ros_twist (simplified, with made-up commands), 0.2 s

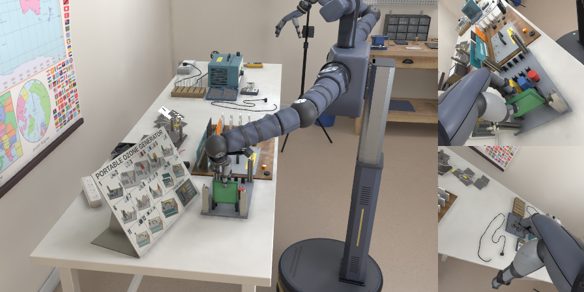R 361 -411 441, 0 0 -100, 100 0 0, 96, tips 15 -12 123, 21 106 124, 4 106 125, -13 107 122, -28 104 102. L 374 629 123, 0 -3 -100, -19 98 -3, 3, tips 15 -38 124, 24 -56 125, 7 -56 125, -10 -43 56, -22 -42 51. Base. Camera -45 1949 909, 29 -86 -42, -95 -32 0

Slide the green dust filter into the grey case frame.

right_twist: {linear: {x: 0.000, y: 0.000, z: 0.000}, angular: {x: 0.00, y: 0.00, z: 0.00}}
right_gripper: {position: 0.096}
right_thumb: {thumb_x: 0.000, thumb_y: 0.000, thumb_z: 0.000}
right_index: {index_x: 0.000, index_y: 0.000, index_z: 0.000}
right_middle: {middle_x: 0.000, middle_y: 0.000, middle_z: 0.000}
right_ring: {ring_x: 0.000, ring_y: 0.000, ring_z: 0.000}
right_little: {little_x: 0.000, little_y: 0.000, little_z: 0.000}
left_twist: {linear: {x: 0.000, y: 0.000, z: -0.070}, angular: {x: 0.00, y: 0.00, z: 0.00}}
left_gripper: {position: 0.000}
left_thumb: {thumb_x: 0.000, thumb_y: 0.000, thumb_z: 0.000}
left_index: {index_x: 0.000, index_y: 0.000, index_z: 0.000}
left_middle: {middle_x: 0.000, middle_y: 0.000, middle_z: 0.000}
left_ring: {ring_x: 0.000, ring_y: 0.000, ring_z: 0.000}
left_little: {little_x: 0.000, little_y: 0.000, little_z: 0.000}
cmd_vel: {linear: {x: 0.000, y: 0.000}, angular: {z: 0.00}}
